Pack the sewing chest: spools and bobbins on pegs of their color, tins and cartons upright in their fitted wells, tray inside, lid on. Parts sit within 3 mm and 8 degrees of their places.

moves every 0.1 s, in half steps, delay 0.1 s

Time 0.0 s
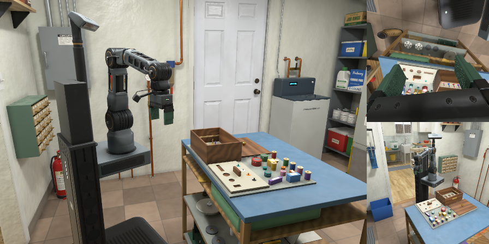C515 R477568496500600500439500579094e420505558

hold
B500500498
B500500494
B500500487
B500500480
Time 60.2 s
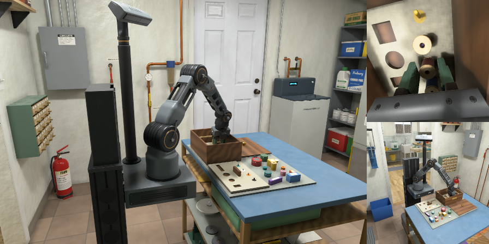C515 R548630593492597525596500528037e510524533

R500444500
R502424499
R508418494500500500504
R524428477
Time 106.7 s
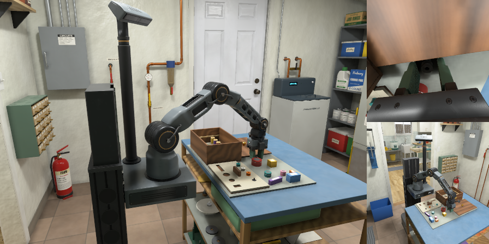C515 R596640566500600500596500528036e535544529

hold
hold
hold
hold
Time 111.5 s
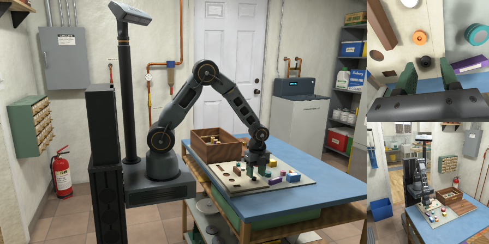C515 R578631502500600500596500528050e520518498

R527496595
R527498601
R527500601
R527500601
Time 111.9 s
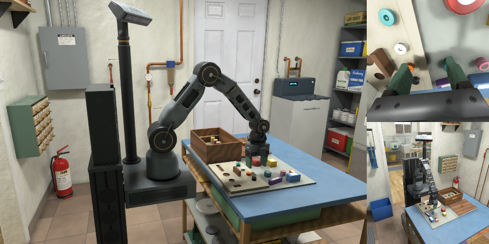C515 R584629523500600500596500528066e523521507

R528500597
R524500582
R518502564
R511506540
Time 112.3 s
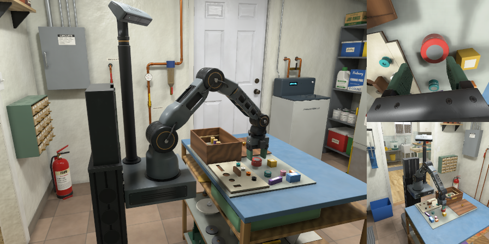C515 R590629545499600500596501528066e528529518

R506508520500500498500
R503508507
hold
R500502498
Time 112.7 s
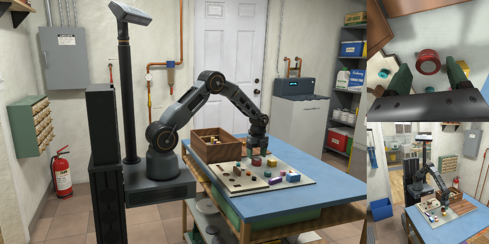C515 R591631549500600500596500528066e529531519

hold
R500500500
hold
R500502500
R500506500
R500514500
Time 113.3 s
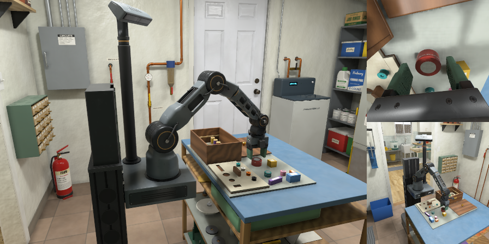C515 R591631549500600500596500528066e529531519

R500522500
R500524500501500502500
R500520500
R500512498500500500500
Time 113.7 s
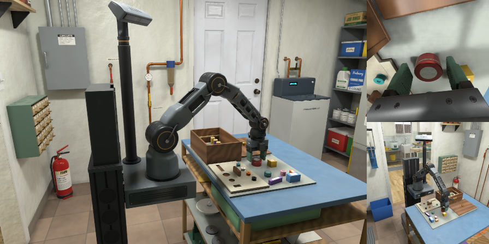C515 R591636549499600501596501528066e531533520

R498506500
hold
R500500500
R500500500500500500460
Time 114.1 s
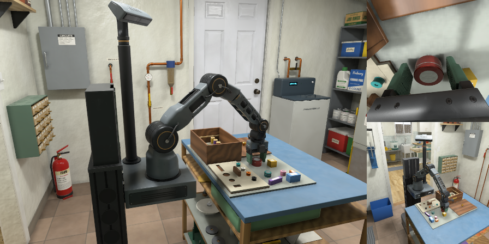C515 R591637549499600500596500528066e531534520

R500500500500500500460
R500500500500500500460
hold
R500500500500500500460
R500500500500500500460
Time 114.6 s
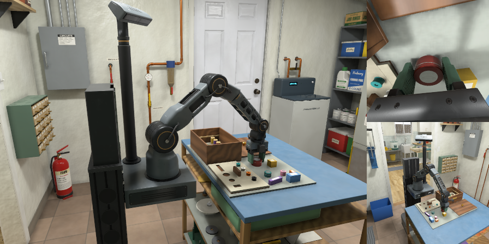C515 R591637549499600500596500528051e531534520

R500494500500500500490
R500472500500500500490
R500444500500500500490
R500418500
